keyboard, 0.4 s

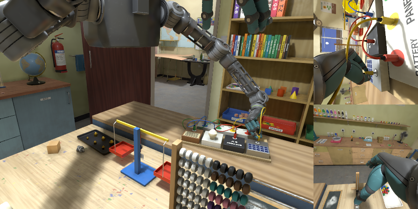R 128 -26 369, 39 89 22, 53 -1 -85, 96, tips 15 -12 123, 21 106 124, 4 106 125, -13 107 122. L 511 459 872, 24 70 -67, 93 3 37, 1, tips 16 -36 124, 16 -59 125, 7 -45 63, -10 -43 55. Base. Camera 539, 1 33 95, 100 -2 0

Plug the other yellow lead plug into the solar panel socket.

L> f2 w1 x1
